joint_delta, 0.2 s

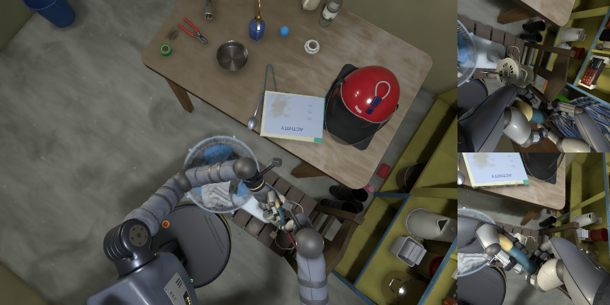R joints 97 11 -86 79 -91 94 -114, 521 24 1013, -50 -2 -87, 87 3 -50, 18, tips 15 30 124, 21 64 125, 4 61 125, -12 57 121, -27 60 109. L joints 30 20 -10 105 79 -89 115, 520 57 1008, -6 -99 9, -34 10 94, 51, tips 15 -14 124, 24 -80 125, 6 -80 125, -10 -40 66, -21 -39 59. Torso joints 656. Camera 413 237 1897, 5 12 -99, 89 -45 -1

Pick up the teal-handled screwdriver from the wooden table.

R500499501500501499500485t501528490i499482494m501494498r500497498l500501500 L500499499501500500501501t500500500i500500500m500501500r500500499l500500500
